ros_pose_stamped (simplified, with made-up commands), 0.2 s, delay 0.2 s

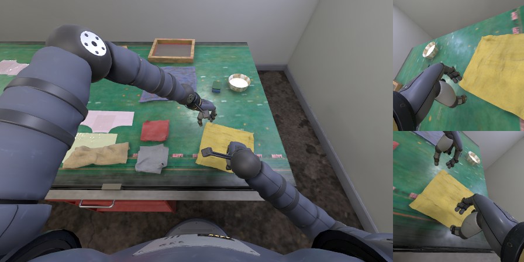R 382 -126 927, -3 5 -100, 96 -28 -4, 38, tips 15 20 124, 24 74 125, 6 74 125, -10 40 66, -21 39 59. L 582 -43 920, -6 3 -100, -60 79 6, 40, tips 15 -20 125, 24 -74 126, 6 -74 125, -10 -40 66, -21 -39 59. Base. Head 0 55. Camera 122 0 1499, 57 0 -82, 0 -100 0
right_pose: {position: {x: 0.3818, y: -0.1262, z: 0.9268}, orientation: {x: -0.799, y: -0.601, z: -0.002, w: 0.029}}
right_gripper: {position: 0.0383}
right_thumb: {thumb_x: 0.0153, thumb_y: 0.0203, thumb_z: 0.1242}
right_index: {index_x: 0.0237, index_y: 0.0736, index_z: 0.1253}
right_middle: {middle_x: 0.0062, middle_y: 0.0736, middle_z: 0.1250}
right_ring: {ring_x: -0.0099, ring_y: 0.0401, ring_z: 0.0662}
right_little: {little_x: -0.0208, little_y: 0.0395, little_z: 0.0591}
left_pose: {position: {x: 0.5823, y: -0.0428, z: 0.9197}, orientation: {x: 0.320, y: -0.947, z: -0.024, w: 0.021}}
left_gripper: {position: 0.0397}
left_thumb: {thumb_x: 0.0147, thumb_y: -0.0195, thumb_z: 0.1246}
left_index: {index_x: 0.0235, index_y: -0.0743, index_z: 0.1255}
left_middle: {middle_x: 0.0065, middle_y: -0.0741, middle_z: 0.1252}
left_ring: {ring_x: -0.0098, ring_y: -0.0401, ring_z: 0.0662}
left_little: {little_x: -0.0214, little_y: -0.0390, little_z: 0.0594}
base: {forward: 0.0000, left: 0.0000, turn_left: 0.000}
head: {pan: 0.001, tilt: 0.960}

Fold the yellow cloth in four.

right_pose: {position: {x: 0.3818, y: -0.1261, z: 0.9266}, orientation: {x: -0.799, y: -0.600, z: -0.001, w: 0.029}}
right_gripper: {position: 0.0385}
right_thumb: {thumb_x: 0.0155, thumb_y: 0.0202, thumb_z: 0.1242}
right_index: {index_x: 0.0237, index_y: 0.0736, index_z: 0.1252}
right_middle: {middle_x: 0.0065, middle_y: 0.0735, middle_z: 0.1248}
right_ring: {ring_x: -0.0100, ring_y: 0.0402, ring_z: 0.0669}
right_little: {little_x: -0.0206, little_y: 0.0395, little_z: 0.0591}
left_pose: {position: {x: 0.5814, y: -0.0438, z: 0.9201}, orientation: {x: 0.320, y: -0.947, z: -0.020, w: 0.023}}
left_gripper: {position: 0.0400}
left_thumb: {thumb_x: 0.0148, thumb_y: -0.0201, thumb_z: 0.1239}
left_index: {index_x: 0.0234, index_y: -0.0745, index_z: 0.1256}
left_middle: {middle_x: 0.0064, middle_y: -0.0746, middle_z: 0.1252}
left_ring: {ring_x: -0.0098, ring_y: -0.0401, ring_z: 0.0663}
left_little: {little_x: -0.0209, little_y: -0.0390, little_z: 0.0586}
